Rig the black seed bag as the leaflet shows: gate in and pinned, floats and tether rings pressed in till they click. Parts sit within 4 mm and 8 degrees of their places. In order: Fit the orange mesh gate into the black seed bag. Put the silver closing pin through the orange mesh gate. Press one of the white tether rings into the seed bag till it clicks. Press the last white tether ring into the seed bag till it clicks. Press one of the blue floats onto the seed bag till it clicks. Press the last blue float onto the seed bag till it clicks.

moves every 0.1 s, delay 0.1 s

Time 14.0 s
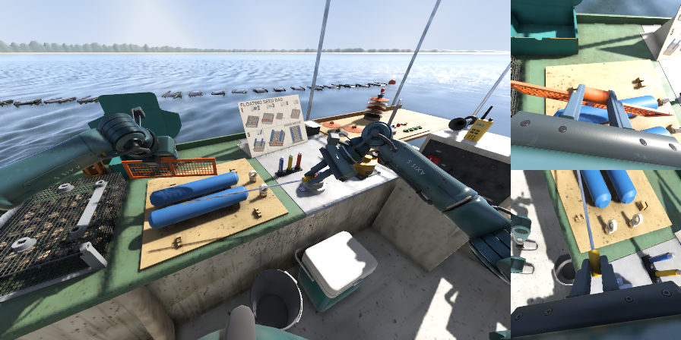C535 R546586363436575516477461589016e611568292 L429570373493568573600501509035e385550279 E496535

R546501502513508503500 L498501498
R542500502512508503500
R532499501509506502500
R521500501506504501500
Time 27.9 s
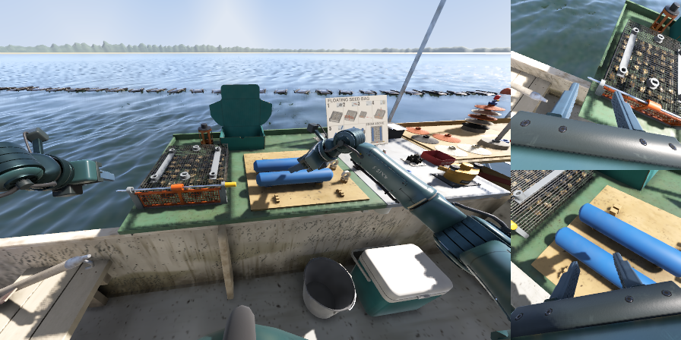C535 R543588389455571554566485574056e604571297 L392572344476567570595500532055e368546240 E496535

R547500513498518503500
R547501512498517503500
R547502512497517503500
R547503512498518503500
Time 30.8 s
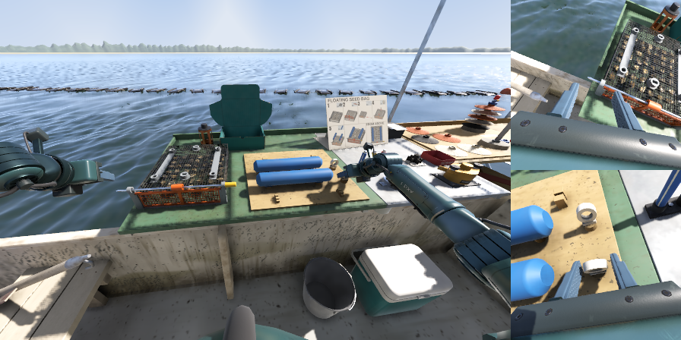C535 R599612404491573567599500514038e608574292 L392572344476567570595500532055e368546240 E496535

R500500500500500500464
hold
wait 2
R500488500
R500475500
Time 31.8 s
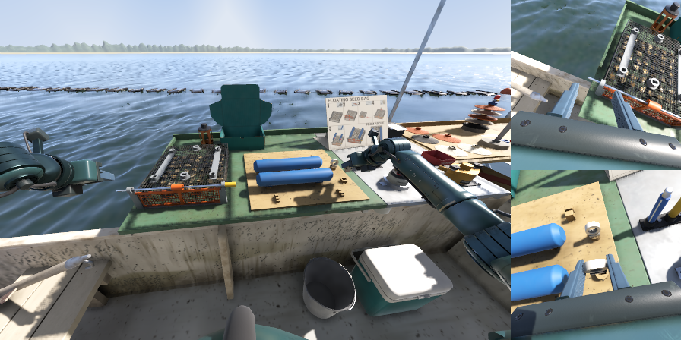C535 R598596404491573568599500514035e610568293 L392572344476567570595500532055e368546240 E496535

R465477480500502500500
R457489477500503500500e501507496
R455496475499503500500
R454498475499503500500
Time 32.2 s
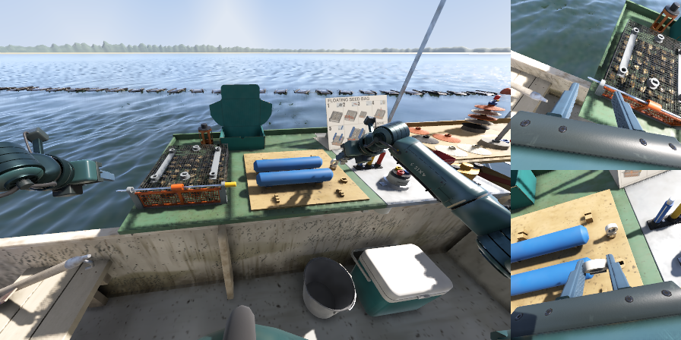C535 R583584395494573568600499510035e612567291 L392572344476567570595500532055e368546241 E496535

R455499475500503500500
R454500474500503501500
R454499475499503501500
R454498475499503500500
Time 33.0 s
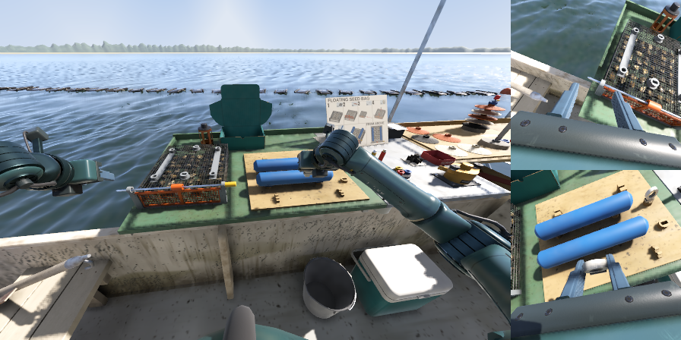C535 R541582371500573568600500500035e597575299 L392572344476567570595500532055e368546241 E496535

R454498475500503500500e478481522
R455498475500503500500e476476523
R456498475499503500500e473475522
R459499477499503500500e471474520
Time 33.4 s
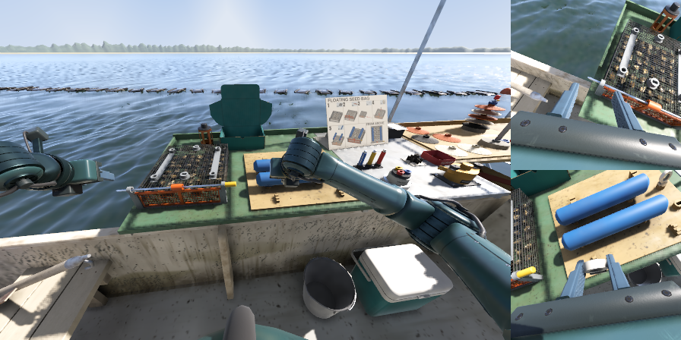C535 R521581359504573569600500495035e586565309 L392572344476567570595500532055e368546241 E496535

R468499482e475478515
R478499487499502500500e483484510
R486500492e489489506
R492500496e495490504
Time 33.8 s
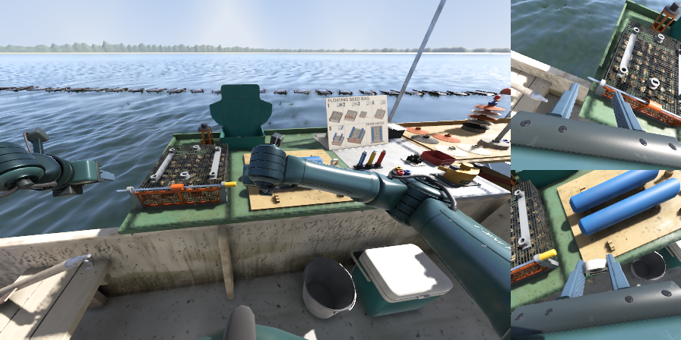C535 R508581352506573568600500491035e577558314 L392572344476567570595500532055e368546241 E496535

hold
hold
hold
hold
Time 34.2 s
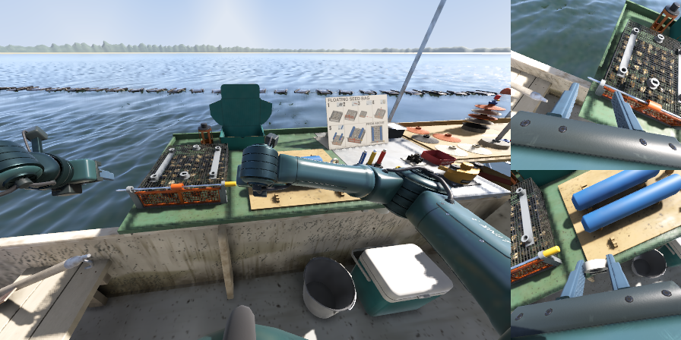C535 R507580351506573568600500491035e577556314 L392572344476567570595500532055e368546241 E496535

hold
B504503502
B510508505
R499500501500500500500 B516515509
B522521513
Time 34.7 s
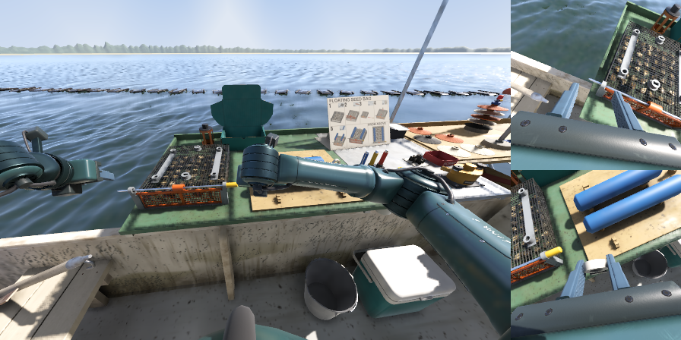C535 R507580351506573568600500491035e576556315 L392572344476567571595500532055e368546241 E496535

B528525516
B533529519
R499501501 B536532521
B537535522
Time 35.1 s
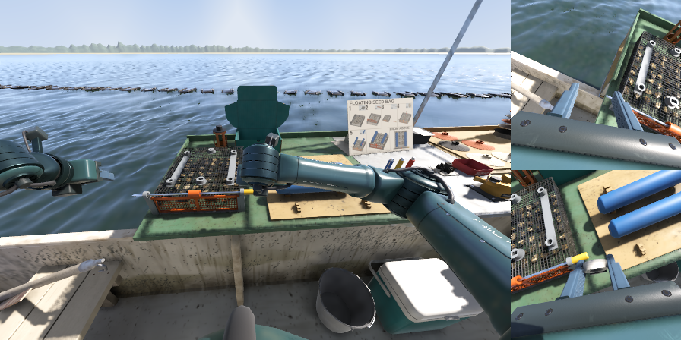C535 R507580351506573568600500491035e577556314 L392572344476567570595500532055e368546241 E496535

B538536522
B538535522
B537533522
B535531520
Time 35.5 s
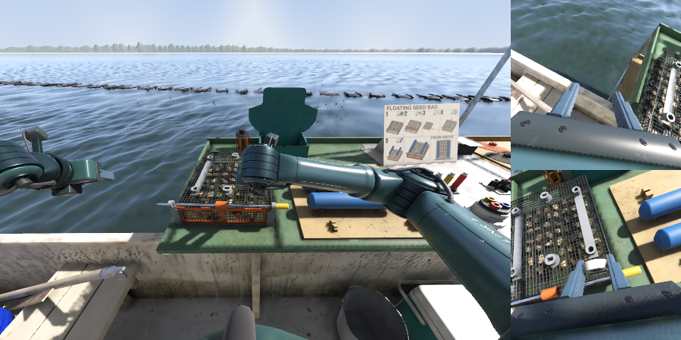C535 R507580351506573568600500491035e577556314 L392572344476567570595500532055e369546241 E496535

B531529518
B526525515
B521519512
B515513509
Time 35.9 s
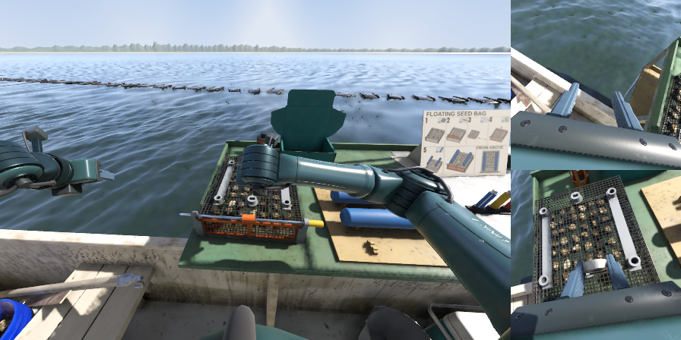C535 R507580351506573568600500491035e577556314 L392572344476567570595500532055e369546240 E496535

B509507505
hold
hold
hold
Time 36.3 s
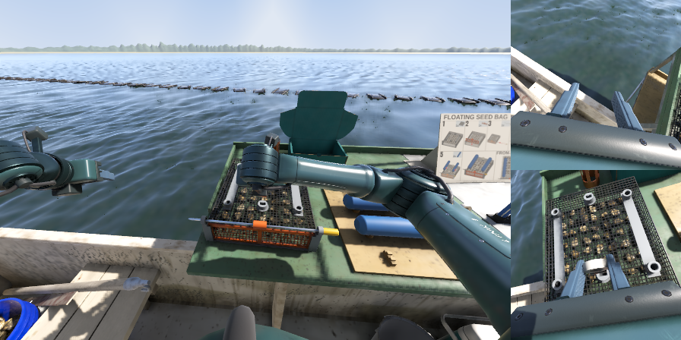C535 R507580351506573568600500491035e577556314 L392572344476567570595500532055e369546240 E496535

hold
hold
E494499
E473496
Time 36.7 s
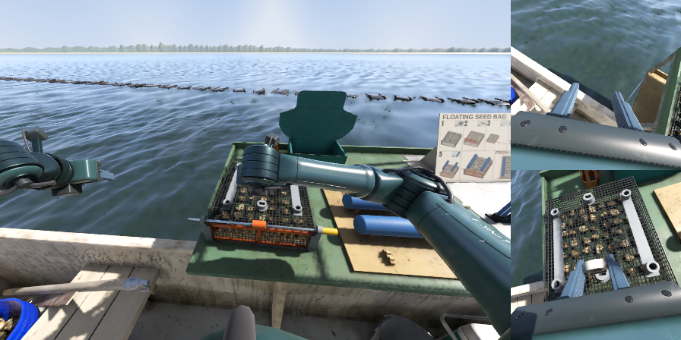C535 R507580351506573568600500491035e577556314 L392572344476567570595500532055e369546240 E496535

E444492
E421489
E417489
E437492
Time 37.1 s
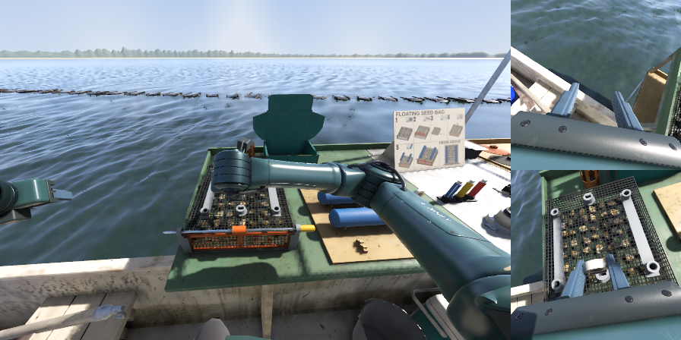C533 R478581348490573567599500515035e555556329 L368573314460567563584500554055e370546208 E482533

hold
hold
hold
hold
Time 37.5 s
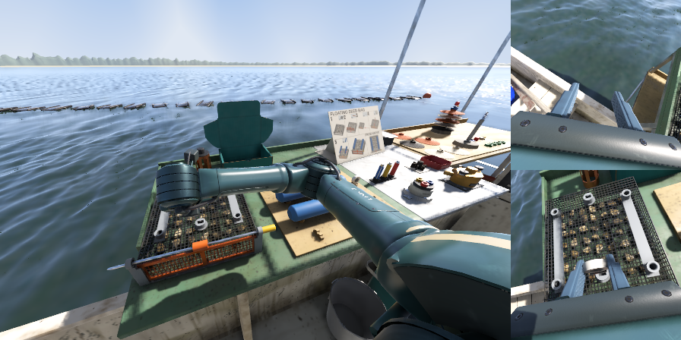C532 R458581342479573565595500531035e537557336 L355573290450567555574500567055e375547186 E473532

hold
hold
R500502500
R500511499e503498501
R501520499e503496501
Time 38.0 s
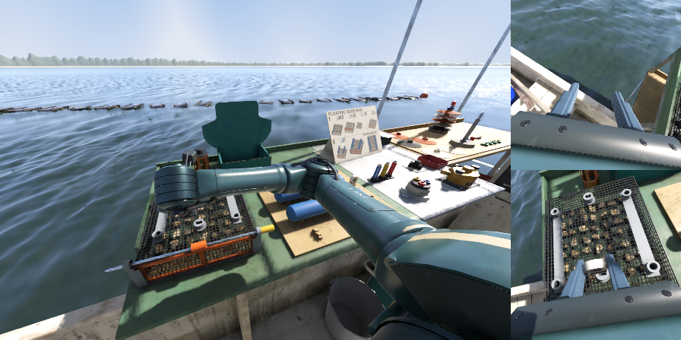C532 R458584342479573565595500532035e537557337 L355573290450567555574500567055e375547186 E473532

R501524499501501499500e501496501
R501524499e501496501
R500519499e501501500
R500514500e500505499
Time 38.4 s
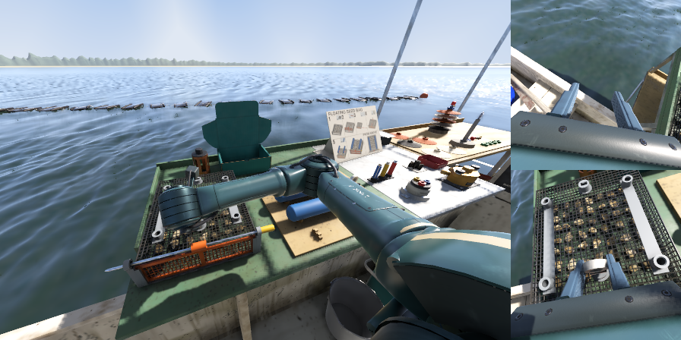C532 R458593342480573566595499531035e538556337 L355573290450567555574500567055e375547186 E473532

R500512500e500505499
R500510500
R501509500
R501514500
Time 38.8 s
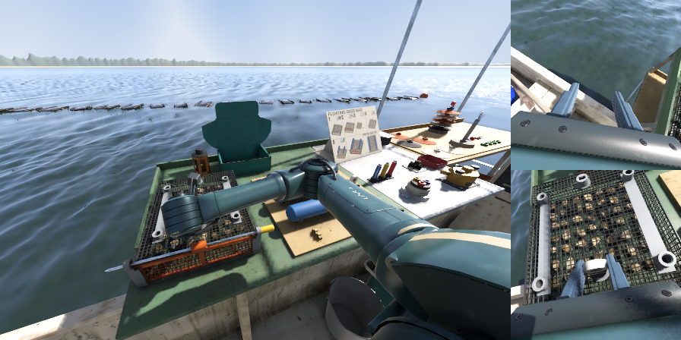C532 R458596342479572566595499531035e538557337 L355573290450567555574500567055e375547186 E473532

R501518500
R500522499
R500523499
R500522499
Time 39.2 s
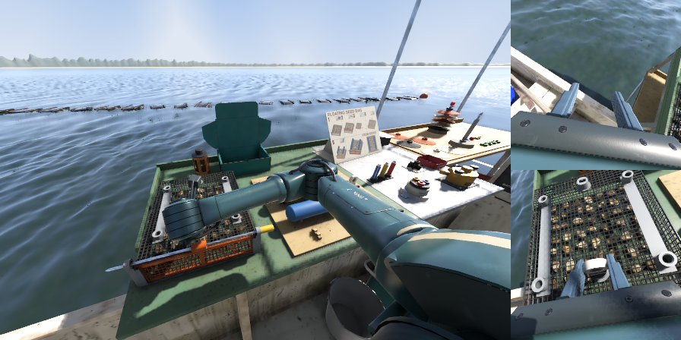C532 R457597343478569569595500531035e537558337 L355573290450567555574500567055e375547186 E473532

R500516499
R500509499
R500502499
R500497499
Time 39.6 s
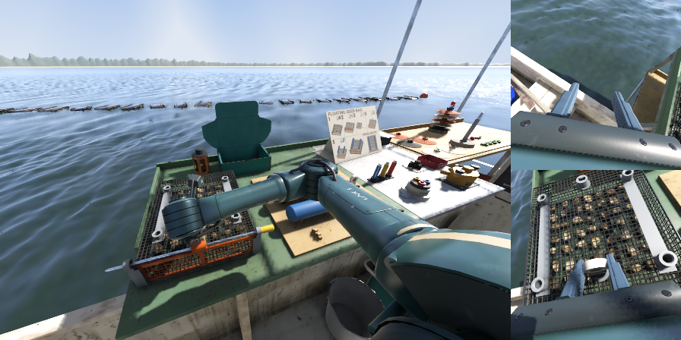C532 R458596342479572567595499531035e538558336 L355573290450567555574500567055e375547186 E473532

R500495500
hold
hold
hold
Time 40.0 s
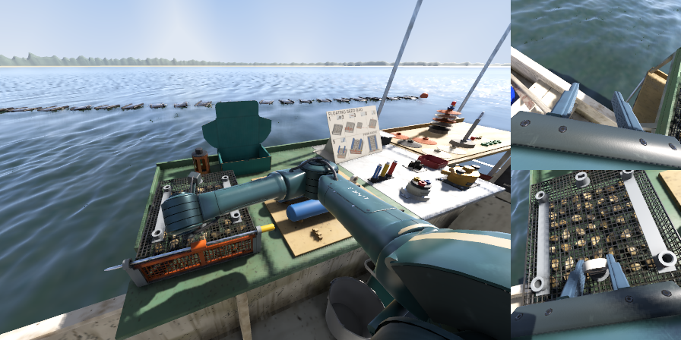C532 R458596342480573565595499531035e538557336 L355573290450567555574500567055e375547185 E473532

R500500499
R500503499500500500511
R500503499
hold
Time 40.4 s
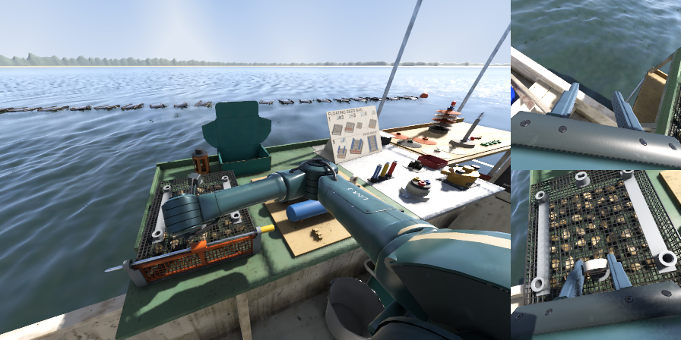C532 R458596342479573565595499531046e538558337 L355573290450567555574500567055e375547186 E473532

R500502500500499499500
R500499500500499499510
R501489500500500500500
R502477500e500479503
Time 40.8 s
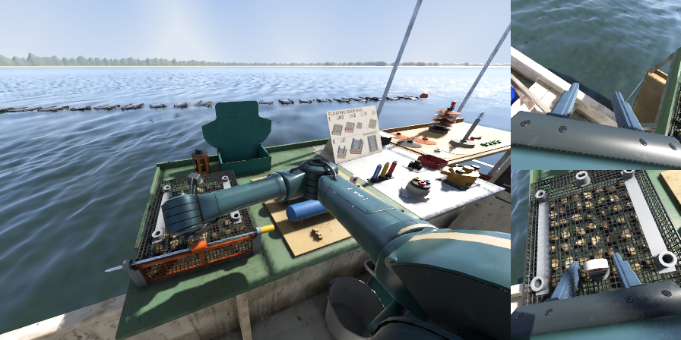C532 R458595342479573565595499531056e538557337 L355573290450567555574500567055e375547186 E473532

R508467503e507468505
R517464508e516472504
R531477514501500500500
R542493519
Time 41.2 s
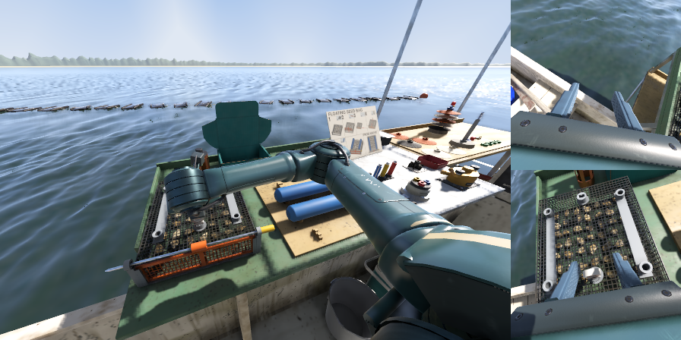C532 R466582345479573566595499531056e546546339 L355573290450567555574500567055e376547186 E473532

R547500521
R548502522
R548502522501499500500
R547501521
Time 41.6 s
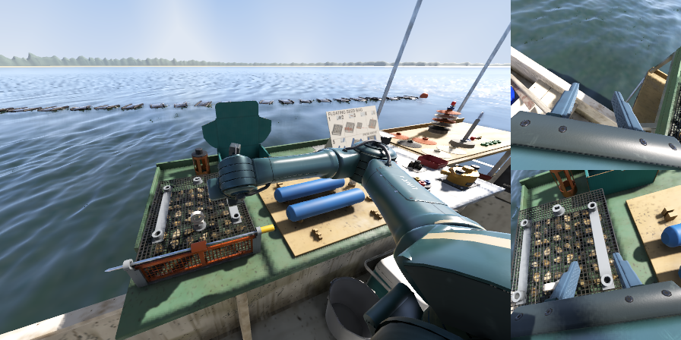C532 R484582354479572566595499532056e565547337 L355573290450567555574500567055e375547186 E473532

R547501521
R548501521500500501500
R548501522
R547501522501500500500
